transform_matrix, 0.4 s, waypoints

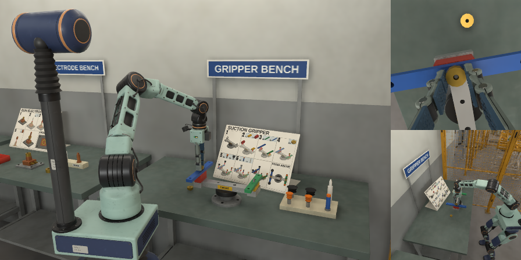R 563 -166 1011, 3 1 -100, 99 -16 3, 29. Base. Camera -952 -464 1581, 95 20 -25, 20 -98 -3
matrix: 0.155 0.987 0.031 0.563 0.988 -0.156 0.012 -0.166 0.017 0.029 -0.999 1.011; gripper: 0.029
base: 0.000 0.000 0.000

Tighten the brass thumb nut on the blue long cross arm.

matrix: 0.870 0.493 0.031 0.563 0.493 -0.870 0.012 -0.167 0.033 0.004 -0.999 1.007; gripper: 0.020
base: 0.001 0.000 0.000
